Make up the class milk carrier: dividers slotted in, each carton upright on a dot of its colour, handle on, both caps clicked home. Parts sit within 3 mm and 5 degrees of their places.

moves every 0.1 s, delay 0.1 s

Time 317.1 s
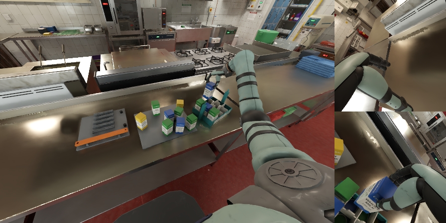C545 R568590400500600500440500580039t513518606i519569607m502569608e584579319 L346557270500600500589500454080t513510603i518411604m503410605e376525185 E478541

R499523498
R500524498
R500520498
R500516498
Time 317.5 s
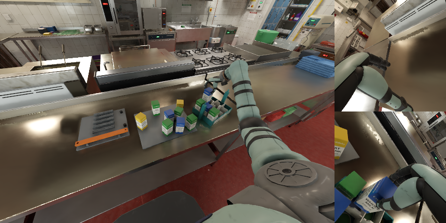C545 R568600399502600501440500580039t513518606i519569607m502569608e584585316 L346557270500600500589500454080t513510603i518411604m503410605e376525185 E478541

R501514498
R500514499
R500516499
R500516499
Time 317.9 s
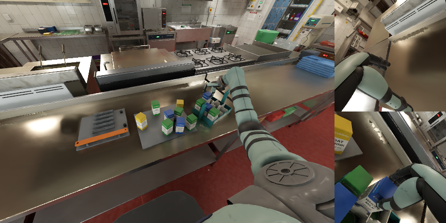C545 R568608399502600501440500580039t513518606i519569607m502569608e584588314 L346557270500600500589500454080t513510603i518411604m503410605e376525185 E478541

R500515500
R500513500
R500509499
R500505498
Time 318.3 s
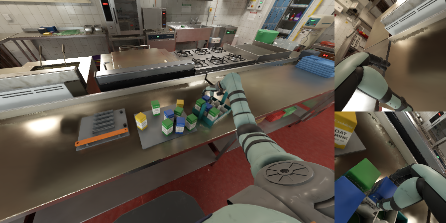C545 R568615400502600501440500580039t513518606i519569607m502569608e583591312 L346557270500600500589500454080t513510603i518411604m503410605e376525185 E478541

hold
hold
hold
Rt498499500i500504500m500503500
Rt497487499i500507500m500505500
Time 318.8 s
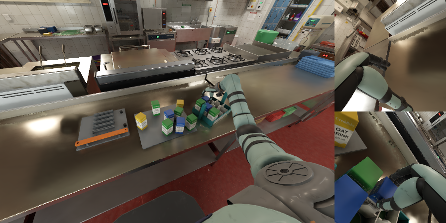C545 R568616400502600502441500580039t513518606i519569607m502569608e583592312 L346557270500600500589500454080t513510603i518411604m503410605e377525186 E478541

Rt498486499i500508499m500506500
Rt498486499i500504500m500503500
Rt498490498i499501500m501501499
Rt499497499i499500500m501501499
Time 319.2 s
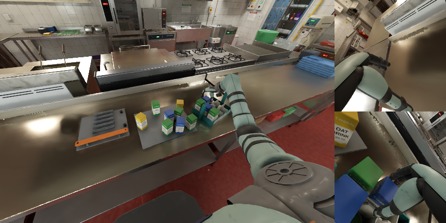C545 R568616400502600501440500580060t510504605i519577607m502575608e583592312 L346557270500600500589500454080t513510603i518411604m503410605e377525186 E478541

Rt500501499i499502499
Rt500503500m500501499
Ri499501499m500500499
Rt500502500i500499500m500500499
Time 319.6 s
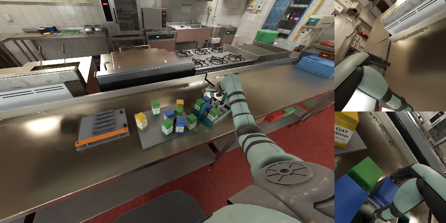C545 R568616400502600501440500580061t509504604i518578606m503576607e583592312 L346557270500600500589500454080t513510603i518411604m503410605e377525186 E478541

Ri500498500m500499499
Ri500498500
hold
Ri500498500
R500499499
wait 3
R499489499t503501500i500498499m500498499
R498478498t503504500i500499499e498496504
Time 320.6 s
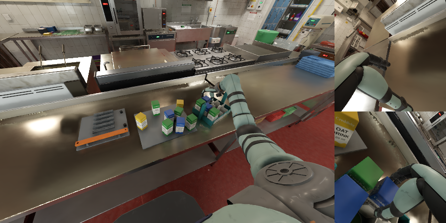C545 R568616400502600501440500580057t510505604i518575606m503574606e583592312 L346557270500600500589500454080t513510603i518411604m503410605e377525186 E478541

R491468493500501500500t503501500m500498500e498496503
R480463487500502500500t501500500i500499500
R468472481500502500500
R460486476500502501500
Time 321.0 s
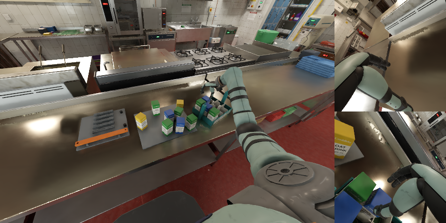C545 R563604397502600502442500581053t513507604i518573605m503572605e583590313 L346557270500600500589500454080t513510603i518411604m503410605e376525185 E478541

R456495474499503501500
R454498474499503501500e488515495
R454499474499503501500e485514496
R454500473499503501500e484512497
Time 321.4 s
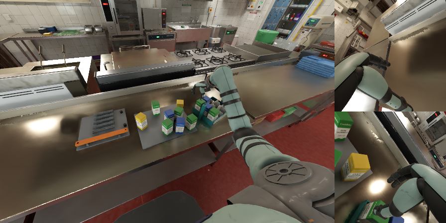C545 R544600386502600502445500584053t512507604i518572605m503572605e580596310 L346557270500600500589500454080t513510603i518411604m503410605e377525186 E478541

R454499473499502501500e483510498
R455499473499502501500
R457499475499503502500
R460500477
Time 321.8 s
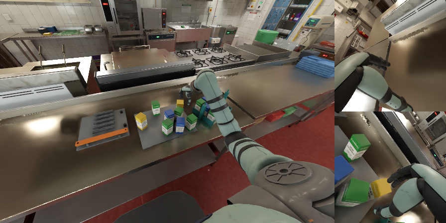C545 R524601374501600501449500586053t512507604i518572605m503572605e573601309 L346557270500600500589500454080t513510603i518411604m503410605e377525186 E478541

R464504479499502501500e479508499
R470508482e480510496
R480513488500501501500
R491515493
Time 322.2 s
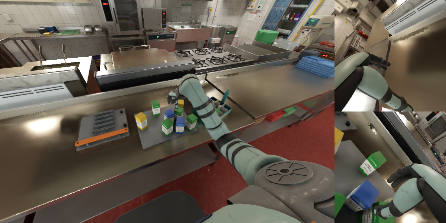C545 R507603365500600500452500588053t512507604i518572605m503572605e565604309 L346557270500600500589500454080t513510603i518411604m503410605e377525186 E478541

R498510497
hold
hold
hold
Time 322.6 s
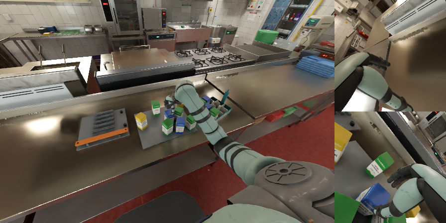C545 R504608363500600500453500588053t512507604i518572605m503572605e564606306 L346557270500600500589500454080t513510603i518411604m503410605e377525186 E478541

hold
hold
hold
R502499499
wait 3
R502506500500501500500
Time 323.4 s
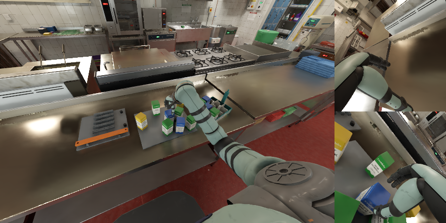C545 R505608363500600500453500588053t512507604i518572605m503572605e564606306 L346557270500600500589500454080t513510603i518411604m503410605e377525186 E478541

R503514501500501499500
R502517500
R502515499
R502509499
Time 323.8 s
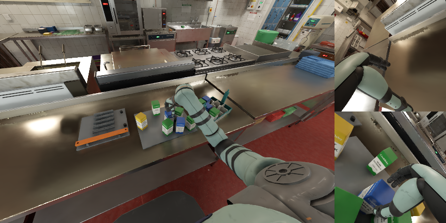C545 R505613364501600500454501589053t512507604i518572605m503572605e565608304 L346557270500600500589500454080t513510603i518411604m503410605e377525186 E478541

R501502500
hold
hold
Rt501506500i500493500m500495500
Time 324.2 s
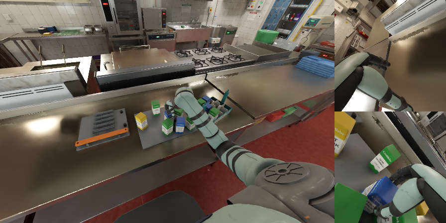C545 R505616364501600500454500589053t512507604i518572605m503572605e565609303 L346557270500600500589500454080t513510603i518411604m503410605e377525186 E478541

Rt501512500i501496501m500495501
Ri501496501
Rt501510500i501496501m500496501
Rt501512499m499496501
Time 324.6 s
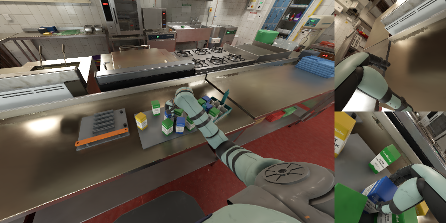C545 R505616364501600500454500589041t513515605i519568606m503568606e565609303 L346557270500600500589500454080t513510603i518411604m503410605e377525186 E478541

R501499499t501513499
Rt501514499i500496501m499495501
Rt500514498m500494500
Rt500514498
Rt499514498i500494500
hold
